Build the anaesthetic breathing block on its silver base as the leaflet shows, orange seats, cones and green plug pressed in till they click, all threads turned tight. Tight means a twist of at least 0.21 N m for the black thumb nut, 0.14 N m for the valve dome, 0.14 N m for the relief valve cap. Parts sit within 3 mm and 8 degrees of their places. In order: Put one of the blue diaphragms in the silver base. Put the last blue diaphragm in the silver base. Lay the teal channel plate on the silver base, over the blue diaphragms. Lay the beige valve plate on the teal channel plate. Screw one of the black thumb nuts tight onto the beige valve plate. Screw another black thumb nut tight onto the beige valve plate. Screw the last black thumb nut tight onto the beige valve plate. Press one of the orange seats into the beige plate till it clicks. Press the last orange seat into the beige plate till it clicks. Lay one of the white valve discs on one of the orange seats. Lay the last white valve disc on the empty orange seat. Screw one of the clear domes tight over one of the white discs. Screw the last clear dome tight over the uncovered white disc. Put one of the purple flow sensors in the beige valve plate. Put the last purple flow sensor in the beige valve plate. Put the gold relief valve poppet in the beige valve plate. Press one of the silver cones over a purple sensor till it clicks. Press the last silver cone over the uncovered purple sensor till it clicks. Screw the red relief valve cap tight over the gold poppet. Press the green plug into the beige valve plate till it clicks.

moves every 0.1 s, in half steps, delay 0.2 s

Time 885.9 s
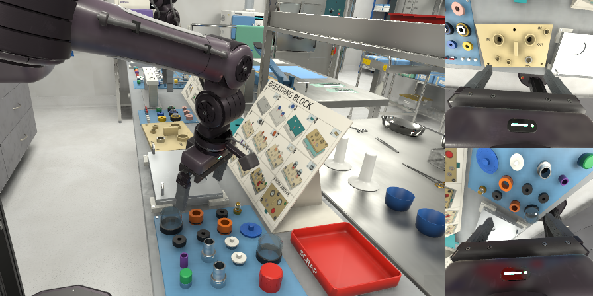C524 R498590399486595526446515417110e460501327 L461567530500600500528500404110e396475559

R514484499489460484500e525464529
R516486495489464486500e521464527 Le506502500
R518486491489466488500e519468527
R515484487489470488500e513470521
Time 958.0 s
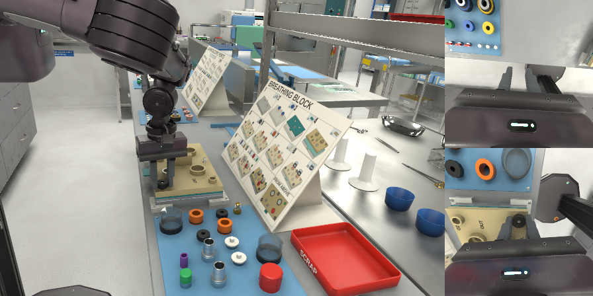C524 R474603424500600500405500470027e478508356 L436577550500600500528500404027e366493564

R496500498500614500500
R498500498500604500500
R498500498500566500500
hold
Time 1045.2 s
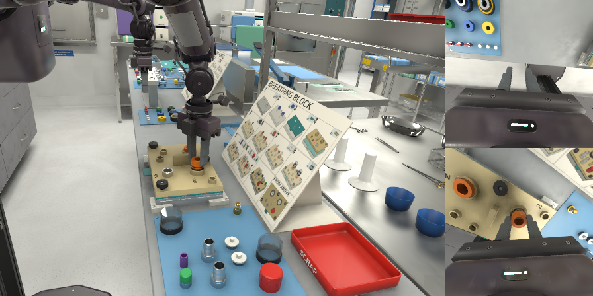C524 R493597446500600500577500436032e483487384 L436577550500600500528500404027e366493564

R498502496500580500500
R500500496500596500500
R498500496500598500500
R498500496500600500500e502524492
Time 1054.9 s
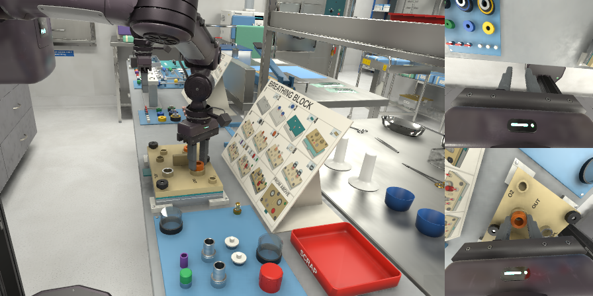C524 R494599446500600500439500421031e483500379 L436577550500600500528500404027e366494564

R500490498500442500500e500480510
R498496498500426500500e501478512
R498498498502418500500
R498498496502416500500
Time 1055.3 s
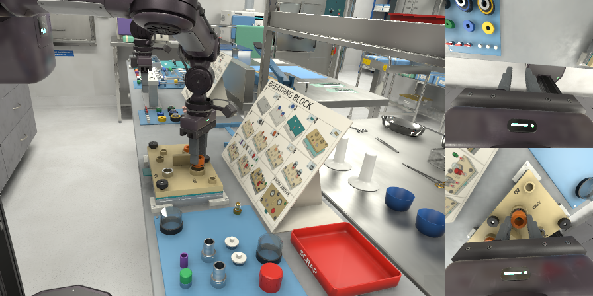C524 R494595446500600499465500406031e483497380 L436577550500600500528500404027e366494564

R498496496500416500500e499474514
R498496496500416500500
R500496498500420500500
R500496498500428500500
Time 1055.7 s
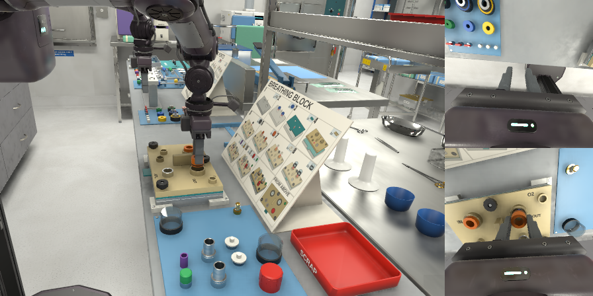C524 R493595446500600500528500404031e483491381 L436577550500600500528500404027e366494564

R498498496500448500500
R498498496500470500500
R498500498500486500500
hold
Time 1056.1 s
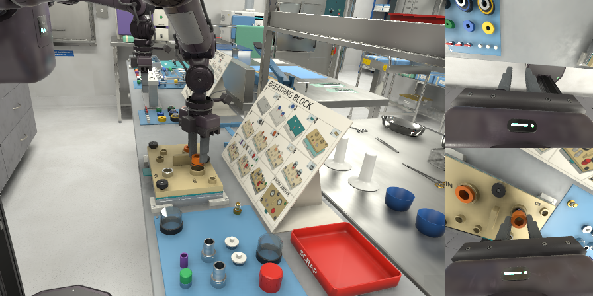C524 R494594446500600500572500431031e483487383 L436577550500600500528500404027e366494564

hold
hold
R498508496
R498516496
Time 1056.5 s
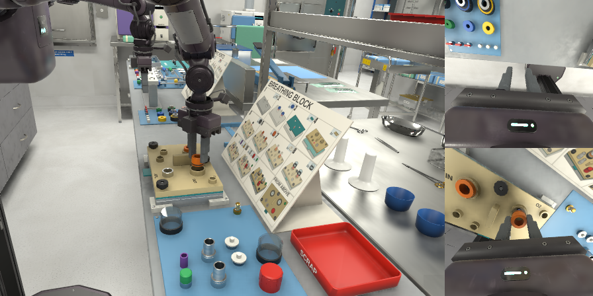C524 R494595447500600500577500436031e482487383 L436577550500600500528500404027e366494564

R498514498502498500500
R500508498502506500500
R500502496500544500500
R498500498500580500500
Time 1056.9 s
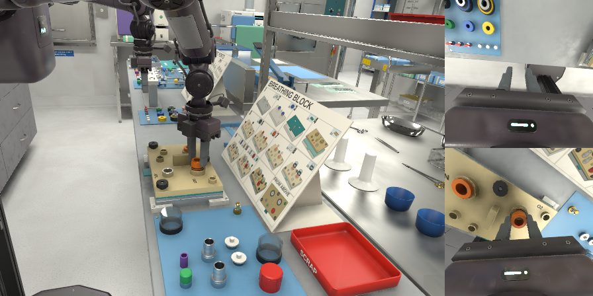C524 R493598446500600500577500436031e483488384 L436577550500600500528500404027e366494564

R498502496500596500500e502524494
R500502496500598500500
R498500498500598500500
R498500496500598500500
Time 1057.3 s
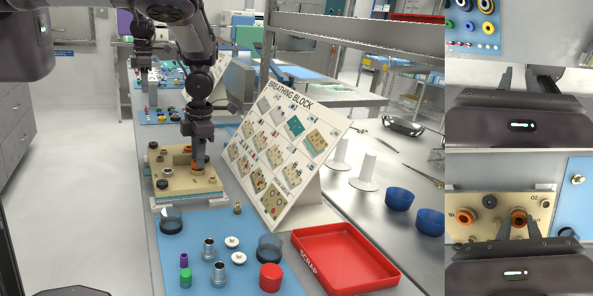C524 R494598446500600500526500404031e483493382 L436577550500600500528500404027e366493564

R500500496500600500500
R498500496500592500500e500520500
R498500498500556500500
R498498498500518500500
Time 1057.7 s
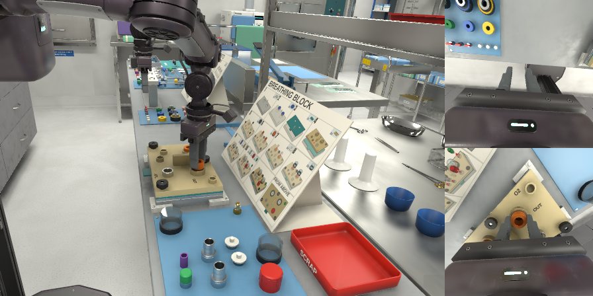C524 R494598446500600500453500412031e483499379 L436577550500600500528500404027e366493564

hold
R498498498500500500500
hold
hold
R498504498
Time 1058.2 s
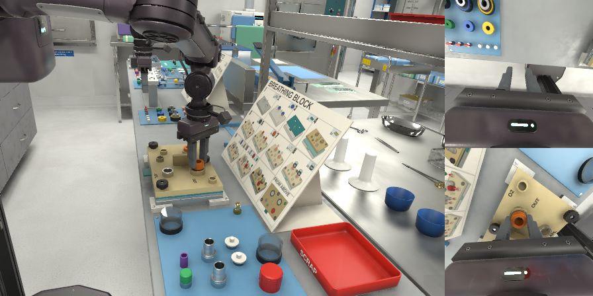C524 R494598446500600500439500421031e483500379 L436577550500600500528500404027e366493564

R498508498
R498510498
R500508498500500500510
R500506498
hold
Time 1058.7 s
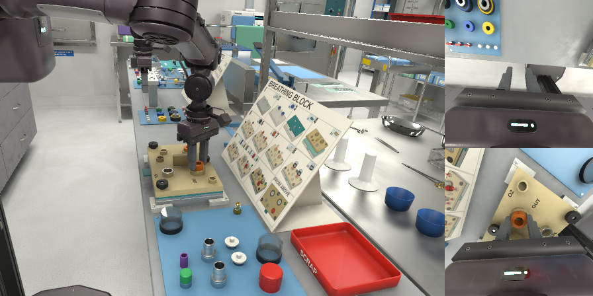C524 R493600446500600500439500421031e483501379 L436577550500600500528500404027e366493564

hold
R498498496
R498492496
R498484498
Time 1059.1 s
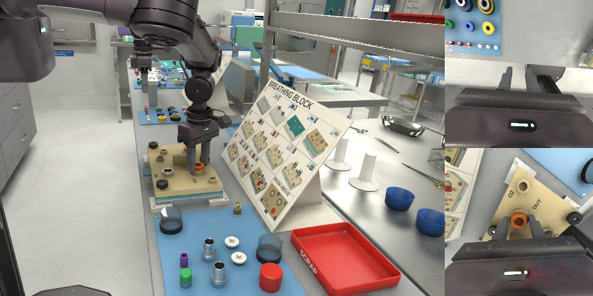C524 R494601446500600500439500421041e483501380 L436577550500600500528500404027e366493564

R498482498
R498484498
R498490498
hold
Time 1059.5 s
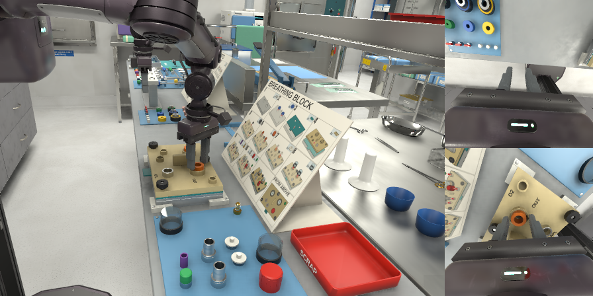C524 R493598446500600500439500421041e483500379 L436577550500600500528500404027e366493564

hold
R498500496500500500474
hold
hold
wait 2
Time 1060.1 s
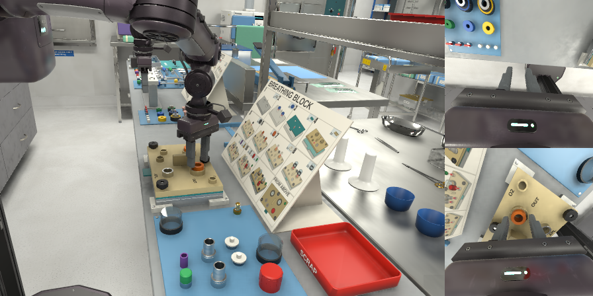C524 R493597446500600500439500421041e483500379 L436577550500600500528500404027e366493564

hold
hold
hold
R498502498
R498508498
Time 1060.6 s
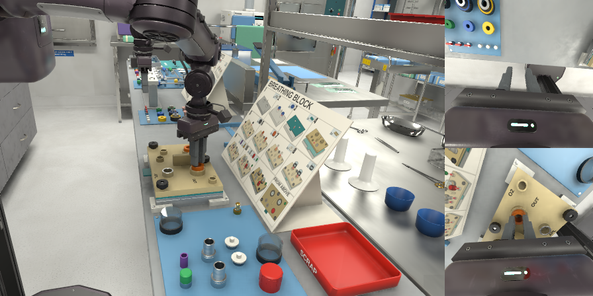C524 R493597446500600500439500421015e483500379 L436577550500600500528500404027e366493564

R500514498
R500516498
R500524498
R500530498
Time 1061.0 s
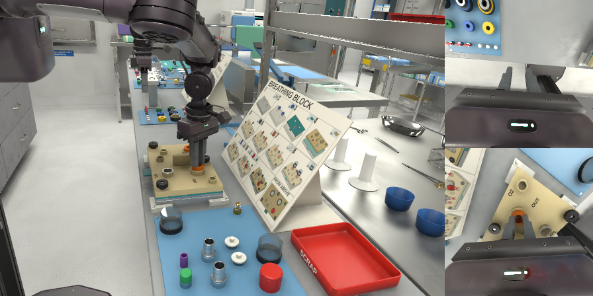C524 R493598446500600500439500421015e483500379 L436577550501600500528500404027e366493564

R500532498
hold
R500528498
R500518498
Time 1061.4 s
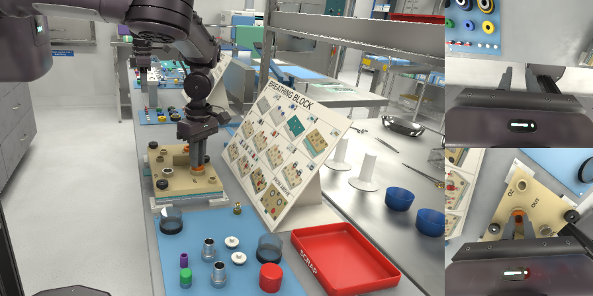C524 R493599446500600500439500421016e483501380 L436577549501600500528500404027e366493564

R500506498
R500496498
R500490498500502498526
hold
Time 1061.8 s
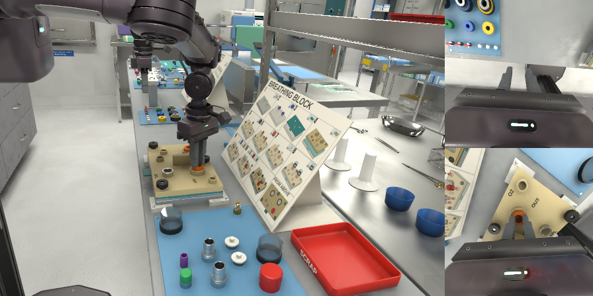C524 R493599446499600500439499421015e483501380 L436577550500600500528500404027e367493564

hold
hold
hold
hold
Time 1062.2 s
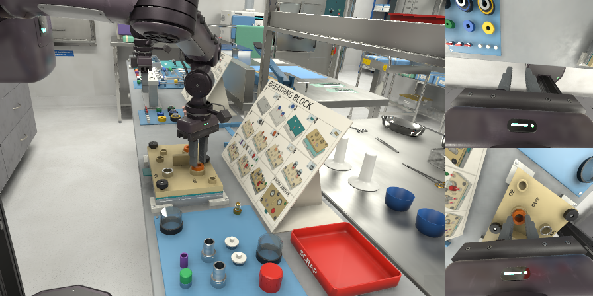C524 R493598447500600500439500421031e483500379 L436577550500600500528500404027e366494564

hold
hold
hold
R498504496
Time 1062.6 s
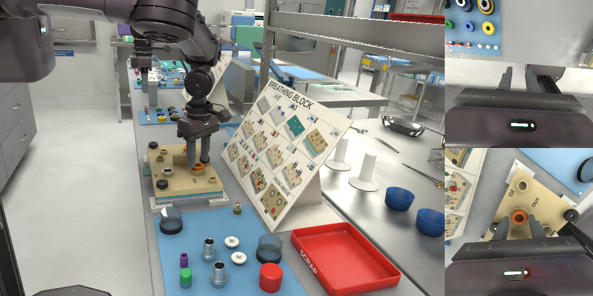C524 R494598447500600500438500421041e483500379 L436577550500600500528500404027e366493564

R498512496
R498514498
R498512498
hold
R498502498
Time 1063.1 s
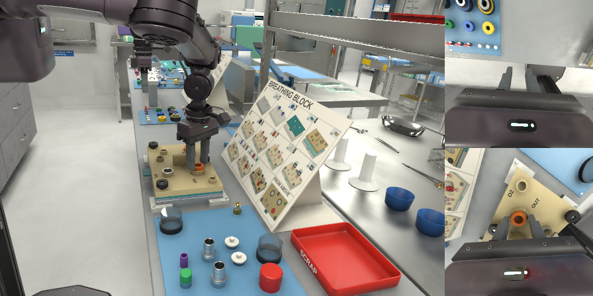C524 R493600446500600500439500421041e483501380 L436577550500600500528500404027e366493564

R498500498502500500460
hold
hold
hold
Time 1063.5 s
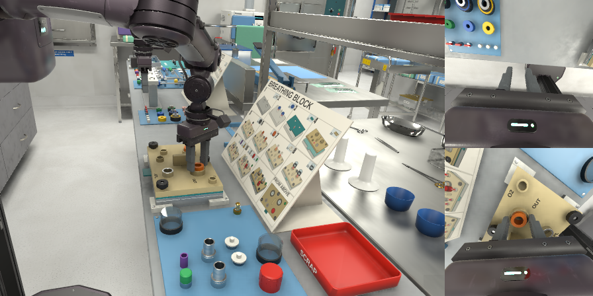C524 R493601446500600500439500421041e483502379 L436577550500600500528500404027e366493564

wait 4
R500496496
R500494496
hold
hold
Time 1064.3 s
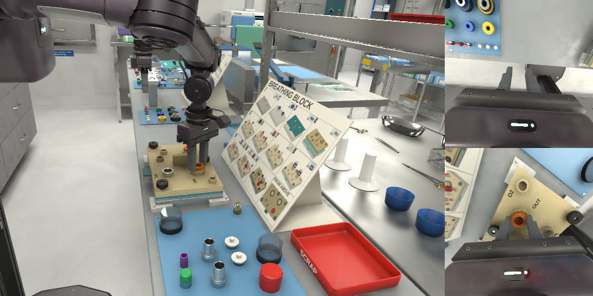C524 R493601447500600500439500421032e483502379 L436577550500600500528500404027e366493564

R498492496500500500510
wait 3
R498498498
hold
hold
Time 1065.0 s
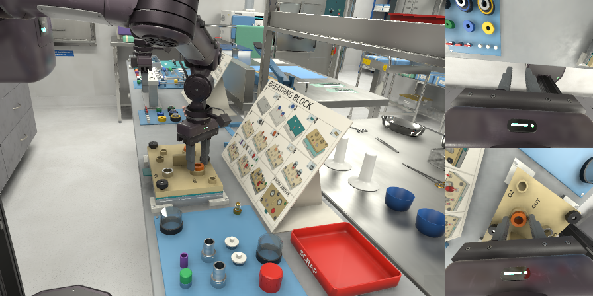C524 R493600446500600500439500421042e483501379 L436577550500600500528500404027e366493564

hold
hold
hold
R498480494500498500500
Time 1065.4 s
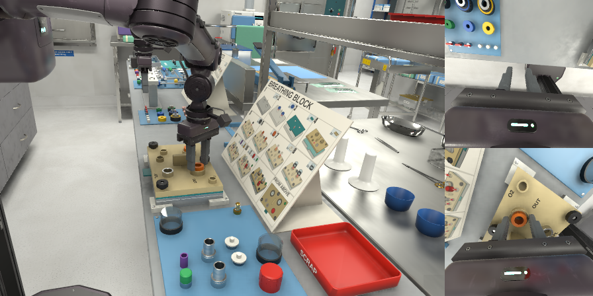C524 R494600446500600500439500421042e483502379 L436577550500600500528500404027e366493564

R503466486500496500500
R516468453500488500500
R528478419500478500500e495474436
R537492396500472500500e491476422
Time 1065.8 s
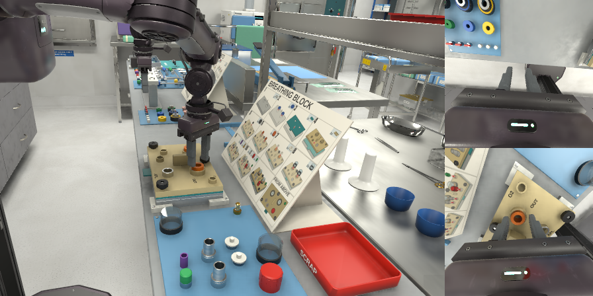C524 R494595444500600500441500419042e483500377 L436577550500600500528500404027e366493564

R543506384500468500482e482486419
R543512384500468500500e479490423
R541512384500468500500e475490431
R543510386500466500500
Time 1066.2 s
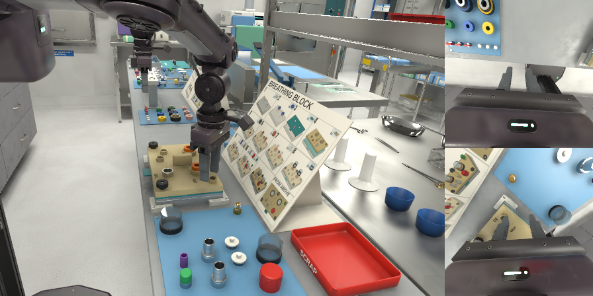C524 R503595421500600500460500408042e480495360 L436577550500600500528500404027e366493564

R541512388500468500500
R536512398500472500500
R530514417500476498500
R518518453500486498500
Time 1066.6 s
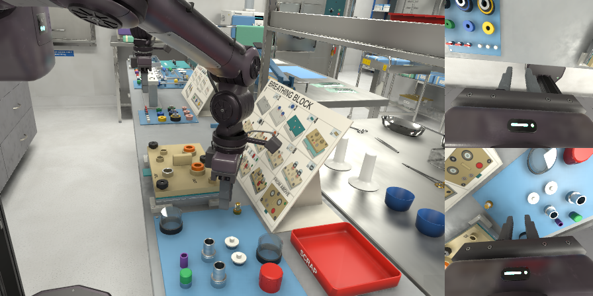C524 R513598396500600500484500401024e474493345 L436577550500600500528500404027e366493564

R503522486
R498514500
hold
hold
